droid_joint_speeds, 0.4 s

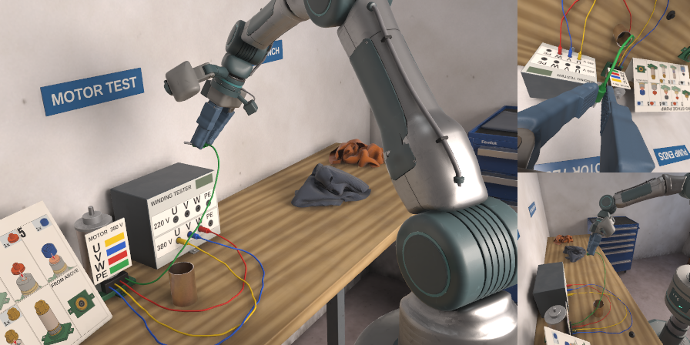R joints 27 31 80 32 56 -45, 684 -206 1173, 43 27 -86, -12 96 25, 10. Torso joints 235. Camera -140 625 1498, 59 -74 -33, -80 -60 -6

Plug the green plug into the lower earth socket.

[0.00, -0.04, -0.14, -0.08, 0.14, 0.13, 1.00, 0.000]
